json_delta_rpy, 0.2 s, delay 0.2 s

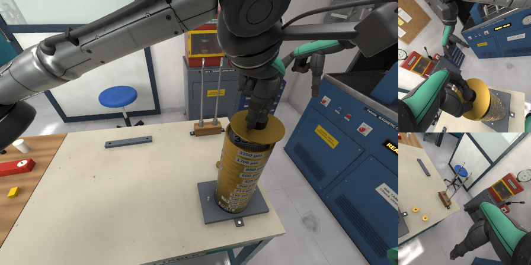R 514 -367 1108, -1 0 -100, 87 48 -1, 96, tips 15 -12 123, 24 105 124, 6 106 125, -10 40 66, -21 39 60. L 364 -176 1130, 0 -3 -100, -70 71 -2, 25, tips 15 -23 124, 23 -65 125, 7 -60 125, -10 -43 56, -22 -42 51. Base. Camera 132 -16 1321, 72 -15 -68, -18 -98 2

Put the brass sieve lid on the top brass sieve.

{"left": {"position": {"x": 1.6, "y": 1.5, "z": -3.6}, "rotation": {"roll": -2.3, "pitch": -1.8, "yaw": 0.0}, "grip": 0.10}}
